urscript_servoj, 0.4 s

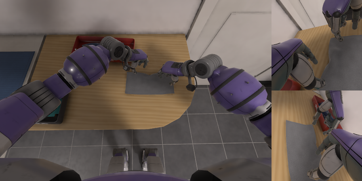R joints 23 41 -34 103 53 -52 -23, 396 -146 75, 1 0 -100, 61 79 1, 27, tips 15 18 125, 15 76 125, 6 43 74, -10 40 66. L joints 46 19 -55 80 50 -52 -11, 460 -21 73, -7 -7 -100, -60 80 -1, 26, tips 15 -19 124, 15 -76 125, 6 -43 75, -10 -40 66. Torso joints 517. Base. Head 0 66. Camera 89 0 640, 41 0 -91, 0 -100 0
servoj([0.4091, 0.7119, -0.5986, 1.7921, 0.9256, -0.9123, -0.4062]) # right
rq_move(184) # right
set_thumb([0.015, 0.018, 0.125]) # right
set_index([0.015, 0.076, 0.125]) # right
set_middle([0.006, 0.043, 0.074]) # right
set_ring([-0.010, 0.040, 0.066]) # right
servoj([0.8099, 0.3334, -0.9530, 1.3952, 0.8692, -0.8996, -0.1926]) # left
rq_move(186) # left
set_thumb([0.015, -0.019, 0.124]) # left
set_index([0.015, -0.076, 0.125]) # left
set_middle([0.006, -0.043, 0.075]) # left
set_ring([-0.010, -0.040, 0.066]) # left
set_torso([0.517])
set_base([0.000, 0.000, 0.0000])
set_head([-0.0007, 1.1526])

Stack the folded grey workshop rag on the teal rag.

servoj([0.4651, 0.7126, -0.7078, 1.8115, 0.9966, -0.9336, -0.6495]) # right
servoj([0.8924, 0.2732, -1.0163, 1.2722, 1.0747, -0.9374, -0.5419]) # left
set_thumb([0.015, -0.018, 0.124]) # left
set_index([0.015, -0.075, 0.125]) # left
set_head([-0.0008, 1.1504])
